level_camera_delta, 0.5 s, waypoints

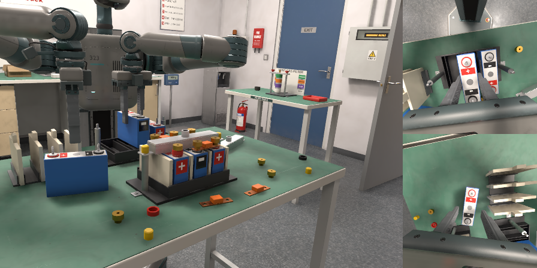R -305 224 768, 0 100 1, -38 0 93, 68. L -227 253 1087, 0 100 0, 77 0 64, 46. Base. Camera 378, 1 26 97, 100 -5 0

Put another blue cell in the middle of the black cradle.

R500500500500500500500 L499510501500500500482 B500500500
